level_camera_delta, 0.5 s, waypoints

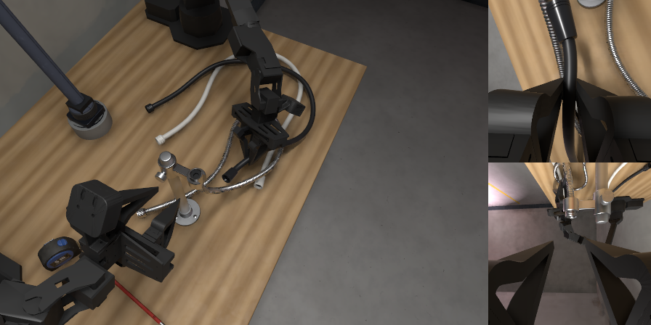R -112 474 204, 46 38 80, -87 3 49, 38. L 23 689 393, -13 90 -41, -57 27 78, 11. Camera 781, 1 87 49, 100 -1 0

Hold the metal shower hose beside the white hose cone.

R500500500500500500499 L504487500499499503490
